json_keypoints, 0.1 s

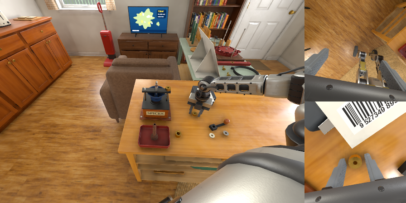R 381 -447 17, 0 0 -100, -80 -60 0, 40. L 417 288 426, 0 0 -100, 0 -100 0, 110. Base. Head -27 46. Camera 112 -36 547, 62 -31 -72, -45 -89 0
{"right": {"points": [380.8, -447.2, 136.8, 404.8, -428.9, 16.9, 357.0, -465.2, 16.8]}, "left": {"points": [416.8, 288.2, 546.4, 416.7, 223.0, 426.6, 416.8, 353.0, 426.3]}, "base": [0.0, 0.0, 0.000], "head": [-0.465, 0.797]}

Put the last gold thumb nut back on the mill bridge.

{"right": {"points": [380.7, -447.5, 136.7, 397.2, -434.9, 16.7, 364.5, -459.7, 16.6]}, "left": {"points": [416.9, 288.2, 546.4, 416.7, 222.9, 426.5, 416.8, 352.9, 426.2]}, "base": [-0.2, 0.0, 0.000]}
